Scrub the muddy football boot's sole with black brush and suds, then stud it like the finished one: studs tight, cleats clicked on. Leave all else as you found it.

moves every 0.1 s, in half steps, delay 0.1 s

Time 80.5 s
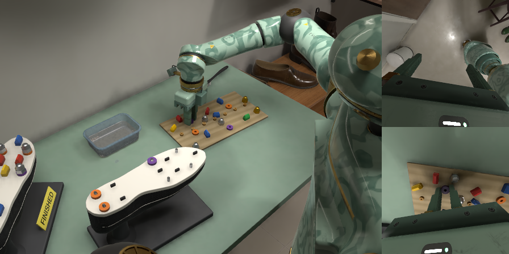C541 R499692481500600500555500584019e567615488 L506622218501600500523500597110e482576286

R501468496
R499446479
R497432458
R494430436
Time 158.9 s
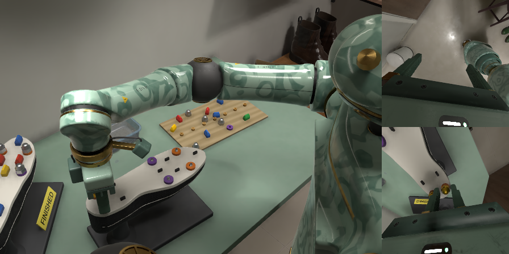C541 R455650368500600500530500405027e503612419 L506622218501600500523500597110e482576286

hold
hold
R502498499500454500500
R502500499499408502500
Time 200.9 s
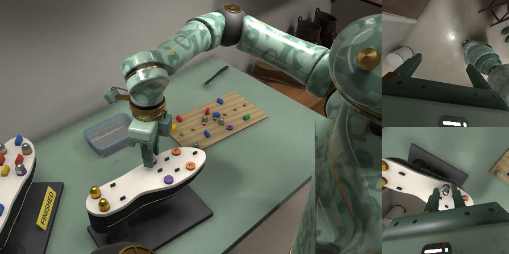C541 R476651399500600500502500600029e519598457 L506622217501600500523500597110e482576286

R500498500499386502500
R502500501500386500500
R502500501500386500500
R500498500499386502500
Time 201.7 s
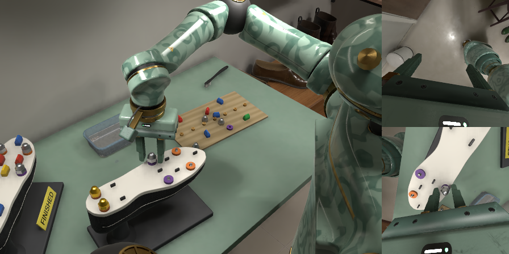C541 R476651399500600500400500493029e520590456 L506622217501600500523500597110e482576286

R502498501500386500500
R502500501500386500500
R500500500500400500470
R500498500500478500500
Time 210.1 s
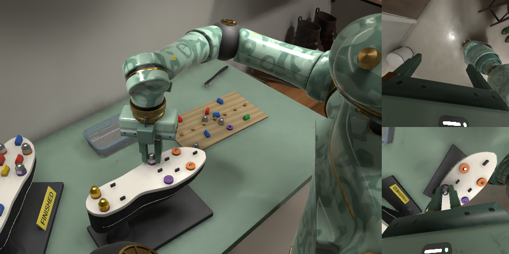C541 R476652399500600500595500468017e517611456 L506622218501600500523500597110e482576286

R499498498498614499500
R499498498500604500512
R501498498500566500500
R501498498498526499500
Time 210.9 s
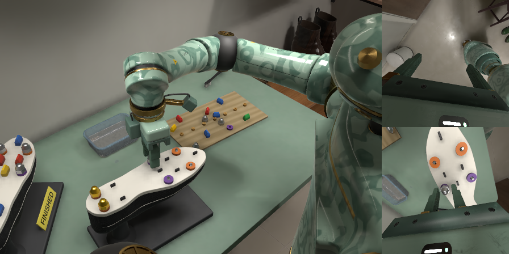C541 R476651399500600500542500409029e517615455 L506622217501600500523500597110e482576286

R500498500500454500500
R501498502499408502500
R501498502499386502500
R502498501499386502500
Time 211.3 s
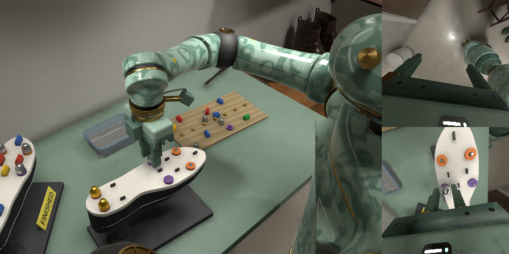C541 R476651399500600500576500435029e518612456 L506622217501600500523500597110e482576286

R500498500499386502500
R502500501499386502500
R502500501501386502500
R500498500501386502500
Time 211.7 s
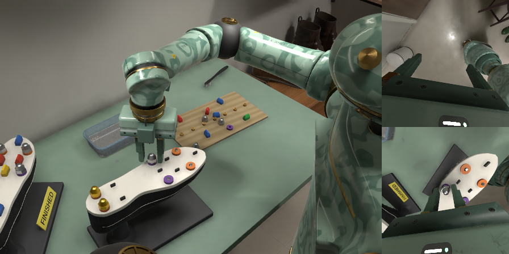C541 R476652399500600500599500512029e518606457 L506622217501600500523500597110e482576286

R500498500500386500500
R500498500500386500500
R500498500499386502500
R502498499499386502500
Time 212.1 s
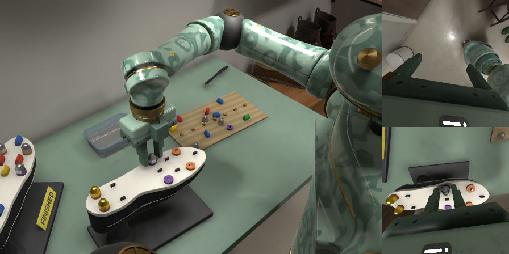C541 R476651399500600500557500582029e519600457 L506622217501600500523500597110e482576286

R502500501499386502500
R502498501499384502500
R500498500500386500500
R500498500500386500500
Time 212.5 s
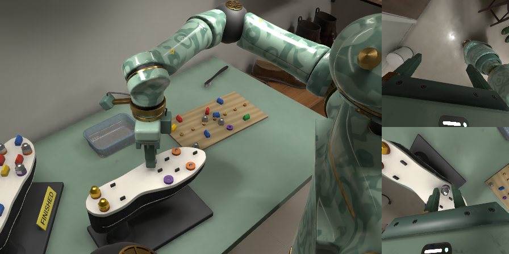C541 R476651399500600500478500597029e519596457 L506622217501600500523500597110e482576286

R500500500499386502500
R502500501499386502500
R502498501499386502500
R502498501499386502500
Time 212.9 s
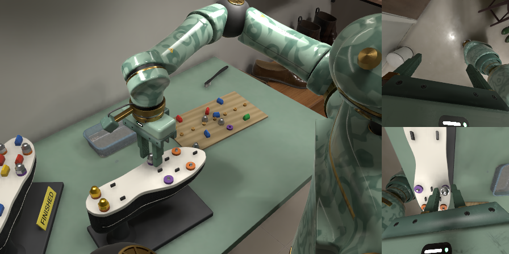C541 R476651399500600500413500549029e520592456 L506622218501600500523500597110e482576286

R500498500500384500500
R500500500500384500500
R500500500499386502500
R502498501499386502500
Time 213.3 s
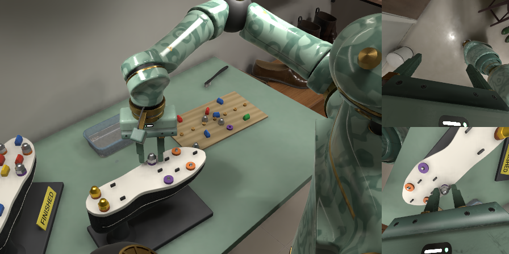C541 R476652399500600500405500468029e520589456 L506622217501600500523500597110e482576286

R502498501500386500500
R502500501500402500470
R500498500500478500500
R500498500500562500500
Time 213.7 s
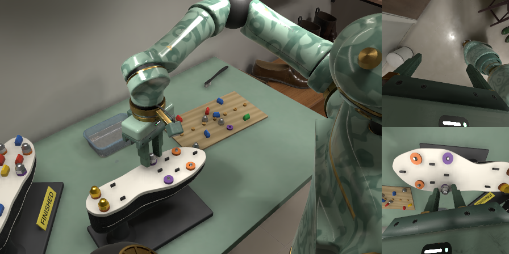C541 R476651400500600500449500414018e521588455 L506622217501600500523500597110e482576286

R500498500500606500500e495520503
R500498500500614500500
R501498498500616500500
R501498498501614498500
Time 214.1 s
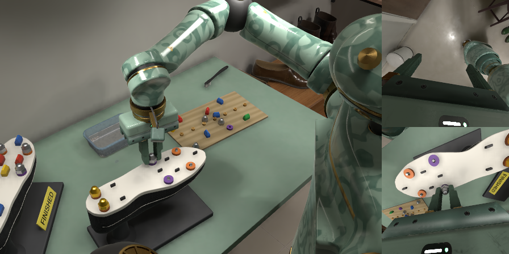C541 R476651400500600500405500470017e520591456 L506622218501600500523500597110e482576286

R501498498501614498500
R499498498500614500500
R499498498500614500500
R498498499500614500500
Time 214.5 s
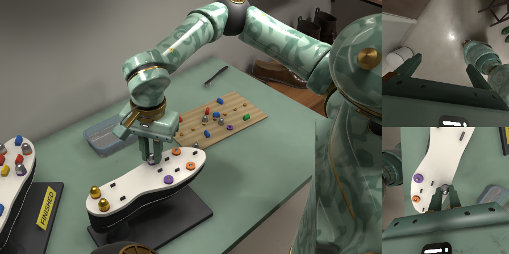C541 R477652400500600500414500550017e520594457 L506622218501600500523500597110e482576286

R498498499500616500500
R498498499500616500500
R498498499500614500500
R498498499500616500500
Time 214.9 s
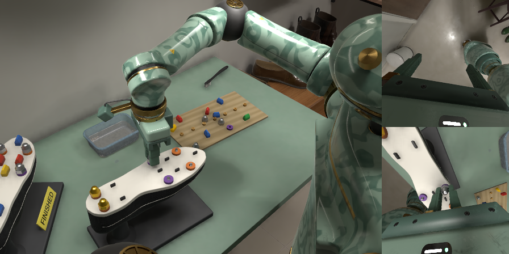C541 R477652399500600500480500598017e519597457 L506622217501600500523500597110e482576286

R498498499500614500500
R498498499500614500500
R498498499500614500500
R498498501500616500500
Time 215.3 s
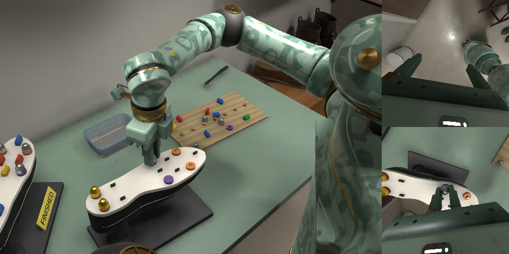C541 R477652399500600500558500581017e519602457 L506622217501600500523500597110e482576286

R498498501500616500500
R498498501500616500500e496532499
R498498501498616499500
R499498502499614498500
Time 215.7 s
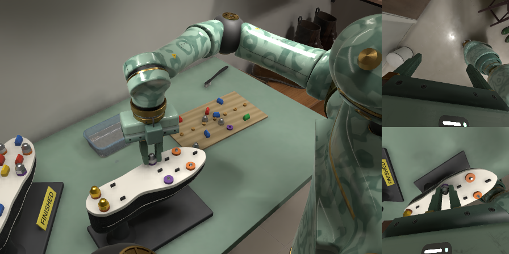C541 R476652399500600500599500511017e518608457 L506622217501600500523500597110e482576286

R499498502501614498500
R499498502501616498500
R499498502500614500500
R499498502500604500512
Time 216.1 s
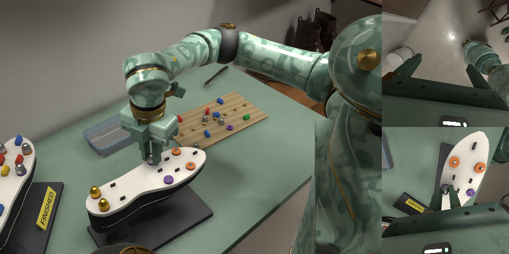C541 R476652399500600500575500434017e517613456 L506622217501600500523500597110e482576286

R502498501500566500500
hold
hold
R500500500
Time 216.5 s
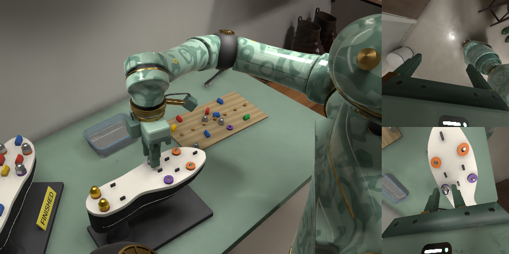C541 R476651399500600500544500410029e517615456 L506622218501600500523500597110e482576286

hold
hold
hold
R502498499500454500500
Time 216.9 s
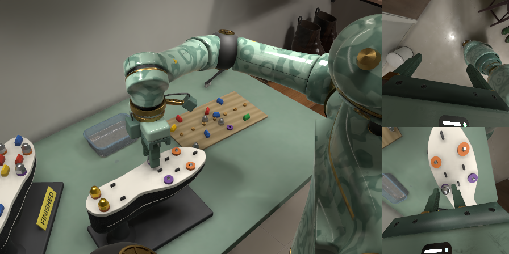C541 R476652399500600500544500410029e517615456 L506622217501600500523500597110e482576286

R502498499500408500500
R502498501500388500500
R502500501500388500500
R500498500499386502500
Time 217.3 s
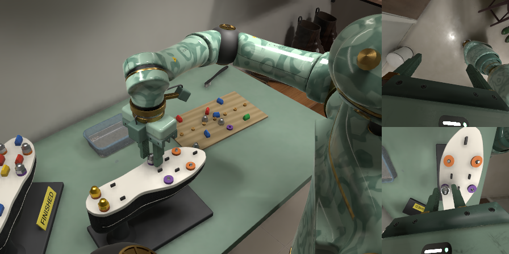C541 R476652399500600500589500454029e518609457 L506622217501600500523500597110e482576286

R500498500499386502500
R502498501499386502500
R502498501500386500500
R500498500500386500500
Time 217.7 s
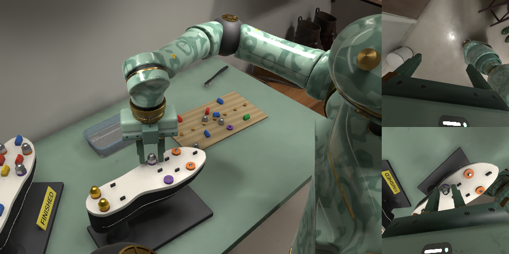C541 R476652399500600500594500534029e518604457 L506622217501600500523500597110e482576286

R500500500499390502500
R502500501499410502500
R502498501500444500470
R500498500500514500500
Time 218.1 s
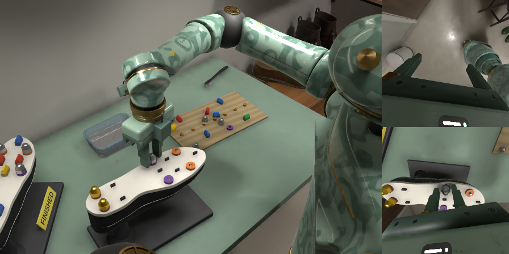C541 R476652399500600500549500587029e519600457 L506622217501600500523500597110e482576286

R500498500500576500500
R500500500500608500500e498528501
R500500500500614500500
R501500498500614500500
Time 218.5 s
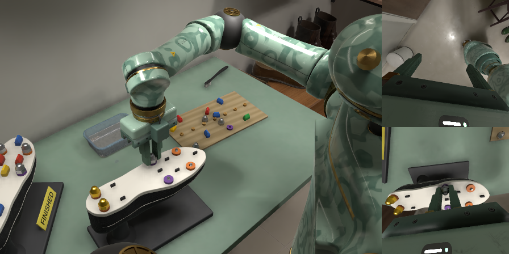C541 R476652399500600500586500551017e518604457 L506622217501600500523500597110e482576286

R501498498500604500500
R501498498498568499500
R500498500498528499500
R500500500
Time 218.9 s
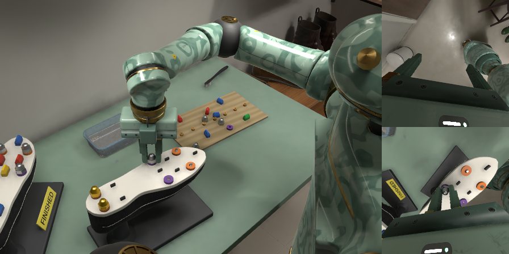C541 R476652399500600500600500495018e518607457 L506622218501600500523500597110e482576286

hold
R500500500500504500510
hold
hold
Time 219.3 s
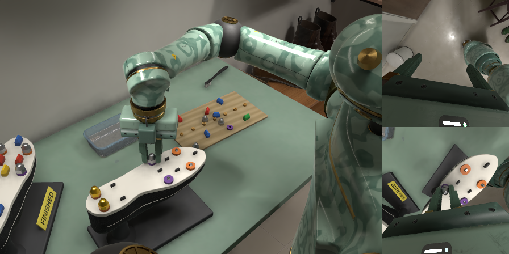C541 R476652399500600500600500494028e518607457 L506622217501600500523500597110e482576286

hold
R502496501
R502482501
R503468505500498500500
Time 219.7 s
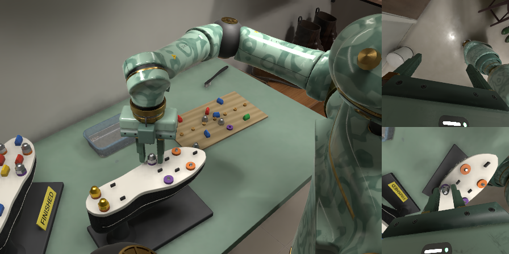C541 R476651399500600500600500493028e518607457 L506622217501600500523500597110e482576286

R519464530500492500500
R536470561500486500500
R549484583500480500500
R555496591500478500500
